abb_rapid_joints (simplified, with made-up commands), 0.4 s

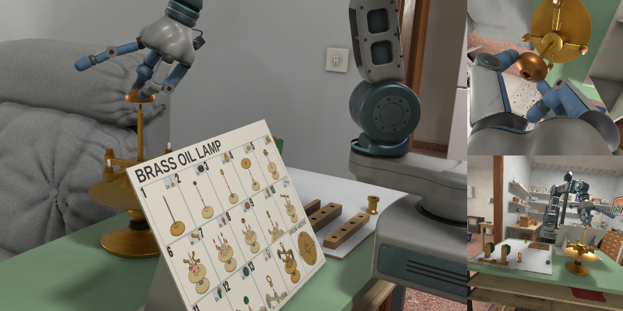R joints 4 -38 5 96 -3 55 -103, 594 253 301, 32 26 -91, -75 65 -8, 47, tips 0 -74 158, -23 0 99, 0 -8 141, -124 0 137. Torso joints 589. Base. Camera -136 1074 498, 52 -81 -26, -84 -55 4
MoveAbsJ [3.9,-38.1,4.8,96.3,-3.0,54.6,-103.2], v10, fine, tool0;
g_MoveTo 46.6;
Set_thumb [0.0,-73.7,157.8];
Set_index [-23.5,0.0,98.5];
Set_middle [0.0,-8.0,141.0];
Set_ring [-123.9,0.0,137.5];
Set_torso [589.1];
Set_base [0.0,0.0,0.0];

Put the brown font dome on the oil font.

MoveAbsJ [4.0,-38.8,4.6,98.8,-1.7,52.1,-103.7], v30, fine, tool0;
g_MoveTo 32.2;
Set_thumb [0.0,-63.3,158.6];
Set_index [-23.4,0.0,98.5];
Set_middle [0.0,-15.9,133.6];
Set_ring [-125.2,0.0,135.8];
